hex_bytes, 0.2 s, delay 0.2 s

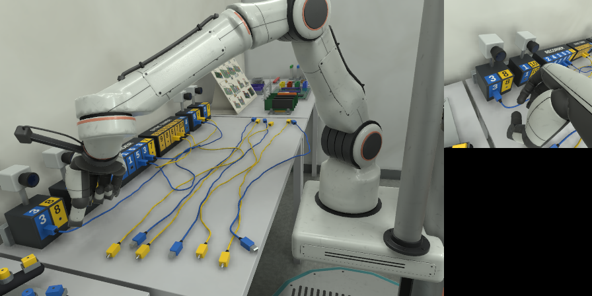R -339 356 577, -34 93 -12, -29 2 96, 8, tips 24 46 155, 25 88 156, 9 62 105, -14 57 94, -30 55 85. Base. Camera 429, -3 36 93, 100 8 0

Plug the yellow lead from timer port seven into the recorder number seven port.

7A87D68008C080266AF10800800800800800800800800800800800800800800800800800800
